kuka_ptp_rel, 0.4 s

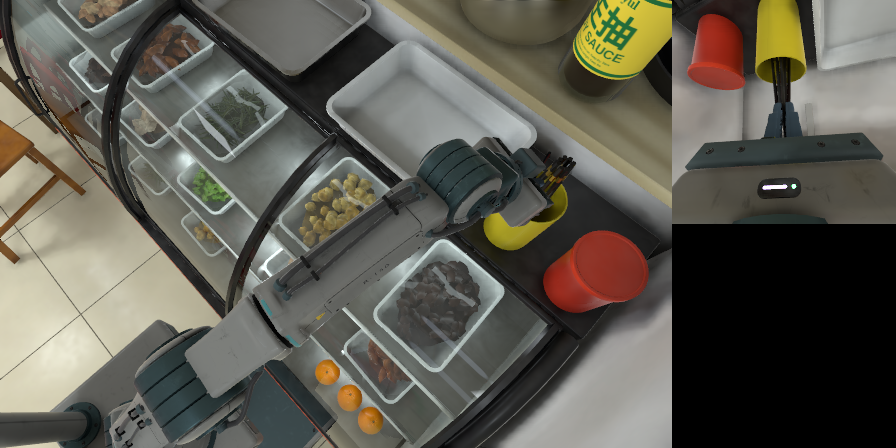R joints 28 25 22 58 -17 50 9, 735 -181 231, 72 -21 -66, 27 96 -2, 5. Torso joints 561. Camera 333 -207 790, 26 29 -92, 72 -70 -1

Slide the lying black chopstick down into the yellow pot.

PTP_REL {A1 -0.35, A2 2.71, A3 -0.45, A4 0.38, A5 0.21, A6 0.67, A7 -0.37}
GRIP(0.0)
